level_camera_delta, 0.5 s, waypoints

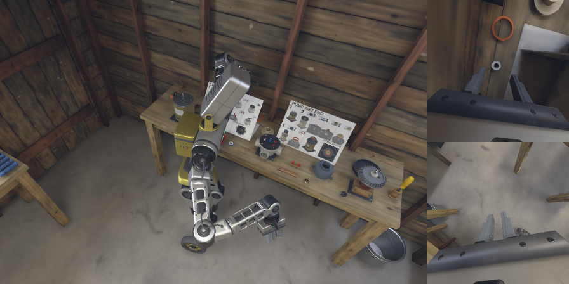R 284 1128 436, 14 94 -32, -91 0 -41, 17. L 277 1210 1522, 15 98 -9, -49 0 -87, 55. Base. Camera 1352, 2 75 67, 100 -2 0

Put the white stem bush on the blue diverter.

L501616500500500500500 B500500500
